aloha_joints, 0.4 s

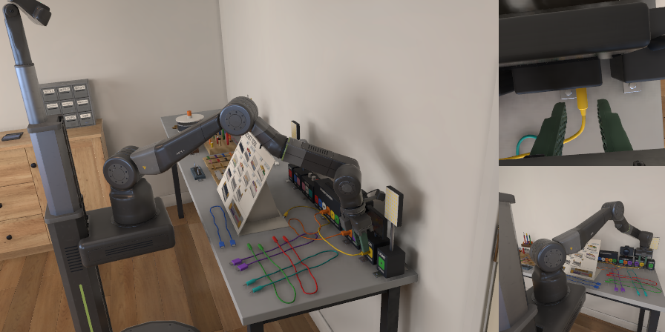R joints 31 73 37 7 58 -30, 690 -433 869, 22 -2 -97, -8 -100 0, 31. Torso joints 513. Base. Camera 25 -1458 1619, 28 89 -37, 94 -33 -7
[0.547, 1.276, 0.643, 0.118, 1.020, -0.521, 0.28, 0.513, 0.000, 0.000, 0.000]

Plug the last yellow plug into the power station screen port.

[0.439, 1.088, 0.987, -0.067, 0.840, 0.132, 0.28, 0.513, 0.000, 0.000, 0.000]
